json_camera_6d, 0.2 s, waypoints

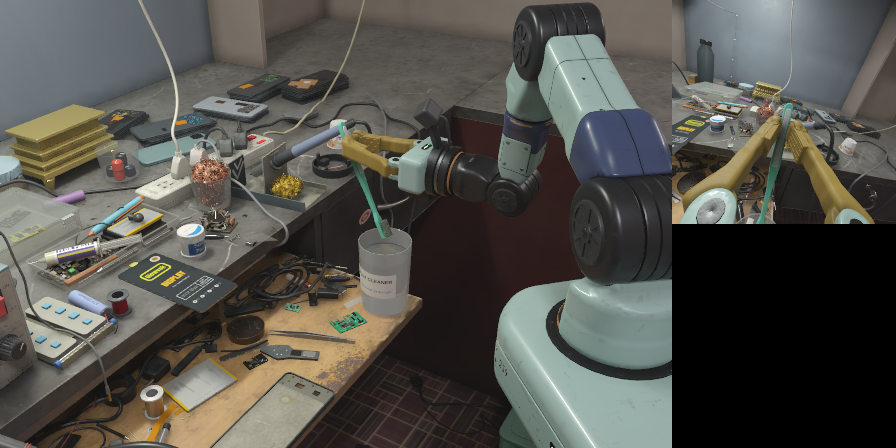R 28 -106 933, -83 -29 48, 56 -42 71, 8. Camera 616, -3 -87 -49
{"arm": {"position": [0.028, -0.106, 0.933], "rotation": [-0.001, -0.860, -0.511, 0.564, -0.423, 0.710], "gripper": 0.008}}

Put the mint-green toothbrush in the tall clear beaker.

{"arm": {"position": [0.039, -0.072, 0.952], "rotation": [0.000, -0.860, -0.510, 0.563, -0.421, 0.711], "gripper": 0.007}}
